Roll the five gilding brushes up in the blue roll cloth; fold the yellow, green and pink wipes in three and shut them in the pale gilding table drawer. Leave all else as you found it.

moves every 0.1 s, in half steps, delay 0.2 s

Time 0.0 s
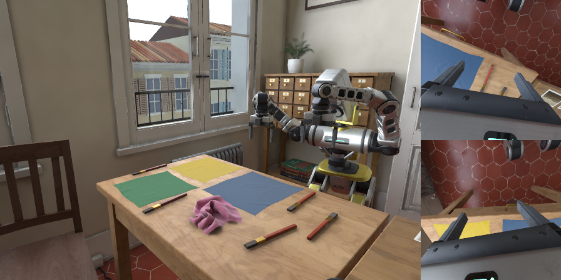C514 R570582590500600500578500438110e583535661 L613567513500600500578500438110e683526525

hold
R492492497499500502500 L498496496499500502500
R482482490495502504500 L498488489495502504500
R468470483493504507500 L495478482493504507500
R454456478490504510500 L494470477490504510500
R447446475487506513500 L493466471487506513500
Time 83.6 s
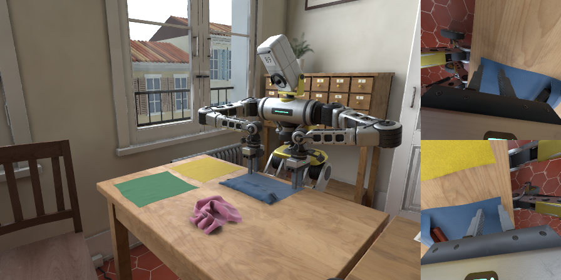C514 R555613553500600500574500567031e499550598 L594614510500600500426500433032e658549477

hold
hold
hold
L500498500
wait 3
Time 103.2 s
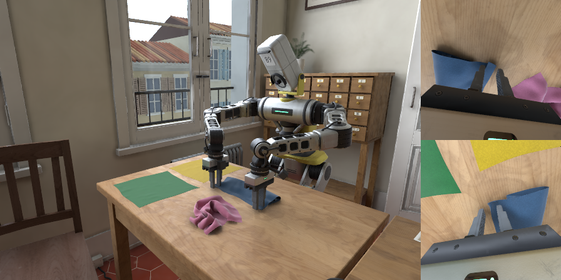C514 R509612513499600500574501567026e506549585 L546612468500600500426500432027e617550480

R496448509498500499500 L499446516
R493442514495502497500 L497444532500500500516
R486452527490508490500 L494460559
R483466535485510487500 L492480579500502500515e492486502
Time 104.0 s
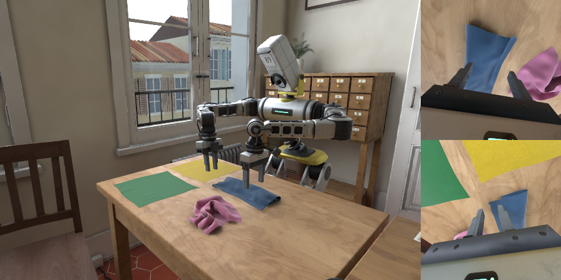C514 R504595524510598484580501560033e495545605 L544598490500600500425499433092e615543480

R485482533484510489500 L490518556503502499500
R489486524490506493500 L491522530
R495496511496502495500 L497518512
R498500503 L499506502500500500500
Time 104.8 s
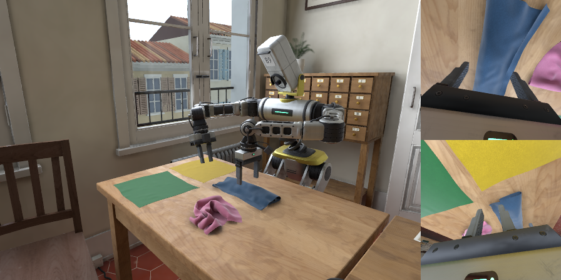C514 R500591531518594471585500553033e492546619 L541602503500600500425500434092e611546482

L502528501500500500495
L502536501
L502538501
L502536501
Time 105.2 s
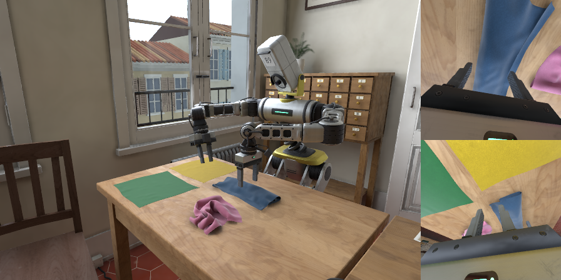C514 R500591531518594471585500553033e492546619 L541607503500600500425500434079e611548483

L502532501e499508502
L502518501
L500506500
hold
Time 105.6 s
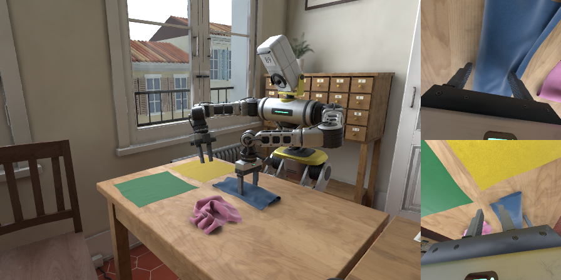C514 R500591531518594471585500553033e492546619 L542613503500600500425500434079e611551483

L500500500
hold
L500500500500500500493
hold
hold
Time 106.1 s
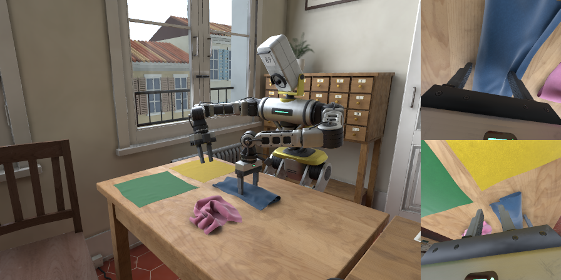C514 R500591531518594471585500553033e492546619 L542613503500600500425500434072e611551483

hold
L500500500500500500494
hold
L500500500500500500493
hold
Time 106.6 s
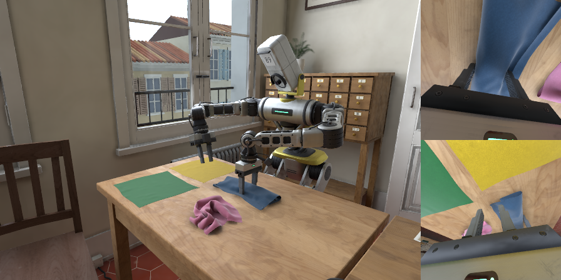C514 R500591531518594471585500553033e492546619 L542613503500600500425500434066e611551483

L502502501
L502502501500500500490
L502502501500500500490
L502500501501500498490
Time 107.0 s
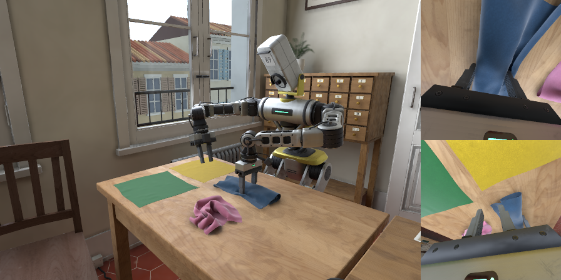C514 R500591531518594471585500553033e492546619 L542613503499600500425500434060e611551483

L500500500501500498490
L498500499500500500490
hold
hold
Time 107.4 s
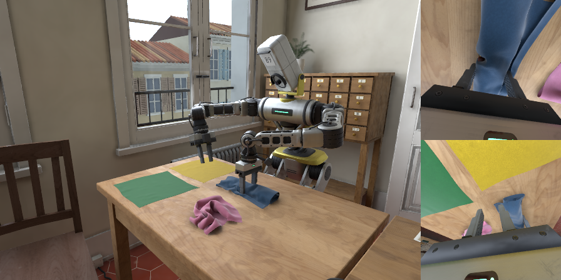C514 R500591531518594471585500553033e492546619 L542613503500600500425500434059e611551483

hold
hold
hold
hold
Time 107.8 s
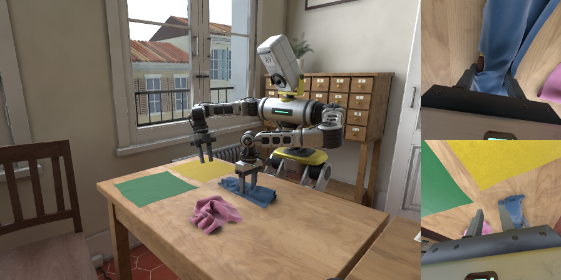C514 R500591531518594471585500553033e492546619 L542613503500600500425500434059e611551483

hold
hold
hold
hold
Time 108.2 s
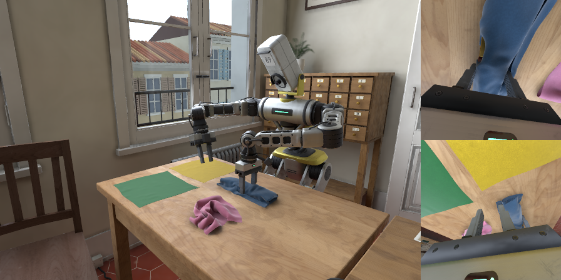C514 R500591531518594471585500553033e492546619 L542613503500600500425500434059e611551483

hold
hold
hold
hold
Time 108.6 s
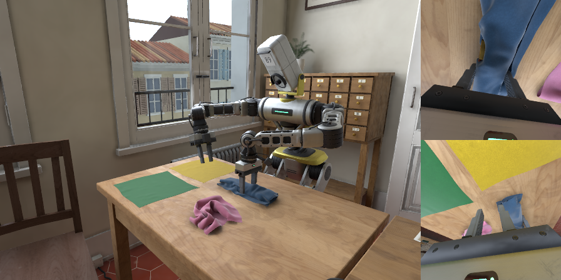C514 R500591531518594471585500553033e492546619 L542613503500600500425500434059e611551483

hold
L500500500
hold
hold
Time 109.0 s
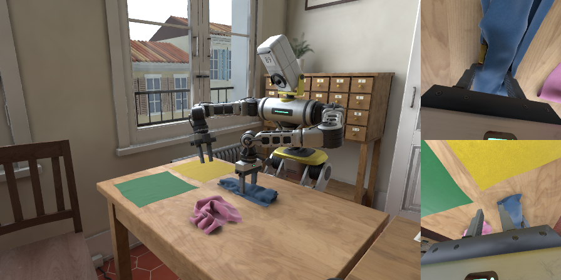C514 R500591531518594471585500553033e492546619 L542613503500600500425500434059e611551483

hold
L500500500500500500508
hold
hold
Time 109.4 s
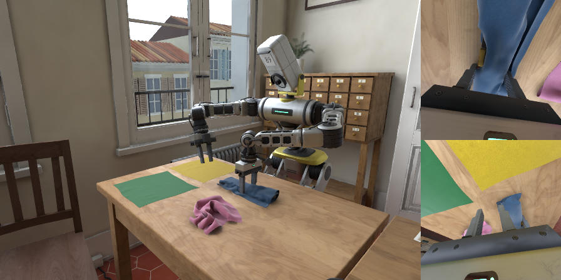C514 R500591531518594471585500553033e492546619 L542613503500600500425500434059e611551483

hold
hold
hold
hold
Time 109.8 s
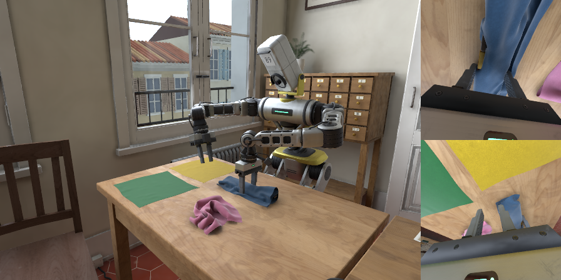C514 R500591531518594471585500553033e492546619 L542613503500600500425500434060e611551483

hold
hold
hold
hold
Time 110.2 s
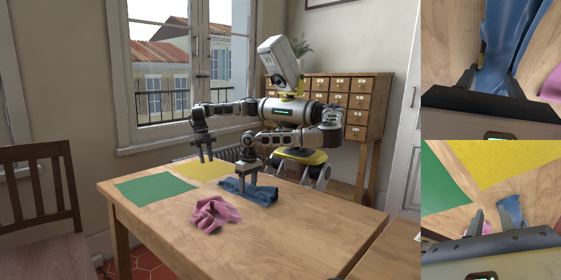C514 R500591531518594471585500553033e492546619 L542613503500600500425500434060e611551483

hold
hold
hold
hold
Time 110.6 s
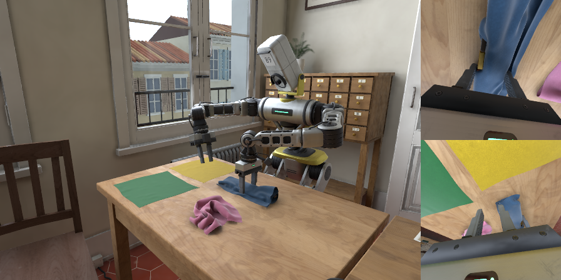C514 R500591531518594471585500553033e492546619 L542613503500600500425500434060e611551483

hold
hold
hold
hold
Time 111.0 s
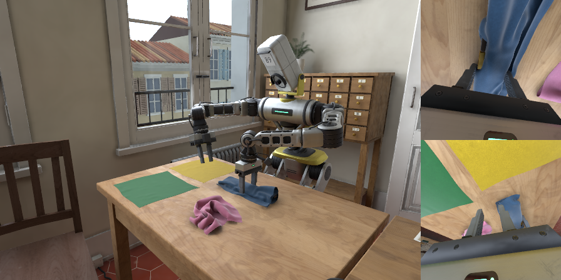C514 R500591531518594471585500553033e492546619 L542613503500600500425500434060e611551483

L502498501500500500512
L502496501500500500520
L500488500
L500480500
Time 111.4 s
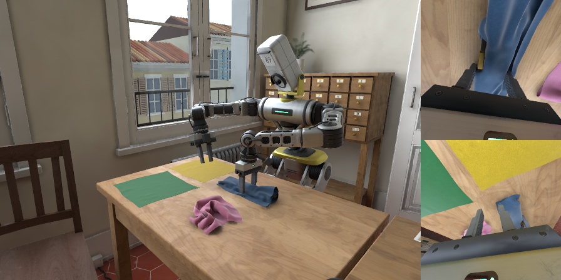C514 R500591531518594471585500553033e492546619 L542613503500600500425500434078e611550483

L500466500
L500454500
L500450500
L500456500500500500503
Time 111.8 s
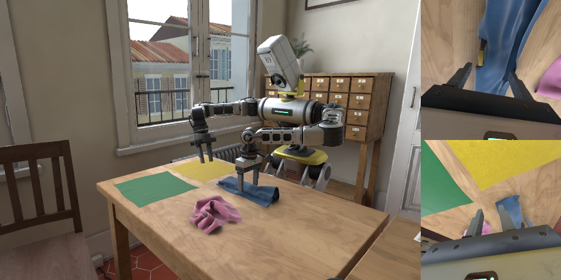C514 R500591531518594471585500553033e492546619 L542607503500600500425500434080e611547482

L500476500
L500492500
hold
hold
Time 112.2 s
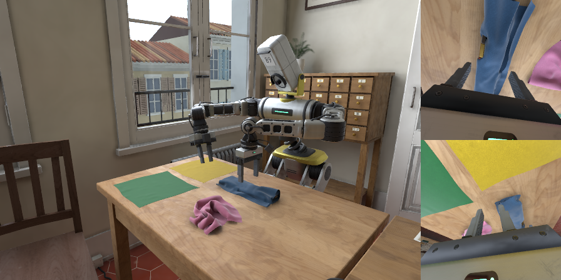C514 R500591531518594471585500553033e492546619 L542600503500600500425500434083e611545482

hold
hold
R516516480512494508497 L512502462500498500477
R534534461521488515496 L524502422500498500460
R543540452524484519500 L530504407500496500474
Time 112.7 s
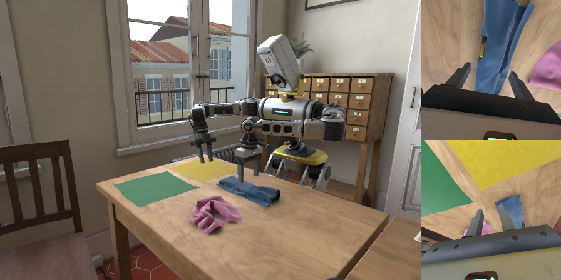C514 R501593530516595474584501555030e492545616 L543599500500600500425500434066e613545481

R541538455524484519497 L528506413500498500483e539494486
R541536455524486519500 L527516414
R538532456522488518500 L524524419
R524520473514492512500 L514518451
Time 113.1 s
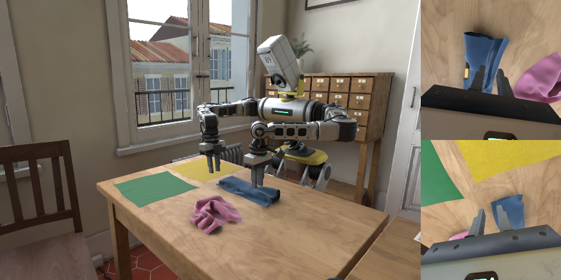C514 R510601519504600494576501564026e500545595 L549601481500600500426500433026e622545478

hold
L500500500
hold
hold
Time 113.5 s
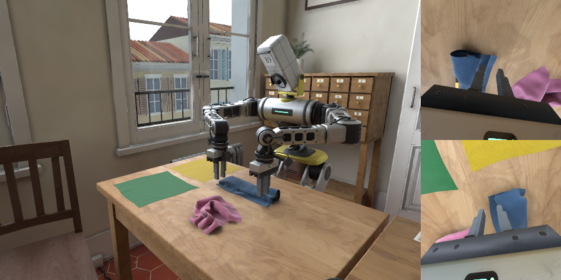C514 R513604516499600500574501567026e504545588 L551604474500600500426500433026e623546478

hold
R506510487 L499512497
R513520475 L499524494
R514526476 L501530496
R511528481 L499528497
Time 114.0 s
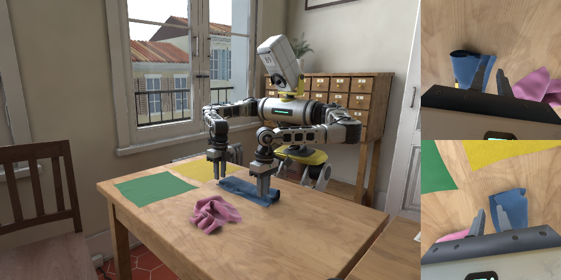C514 R514605514499600500574501567026e506547585 L551606474500600500426500433026e623547478

R507532490 L500530500
R504534498 L500528500
R500522500 L500516500
Re500494500
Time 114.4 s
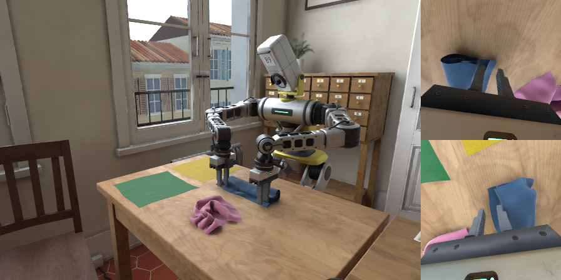C514 R516612511499600500574500567026e509550582 L551612473500600500426500433026e623550478

R500500500
hold
L500500500
hold
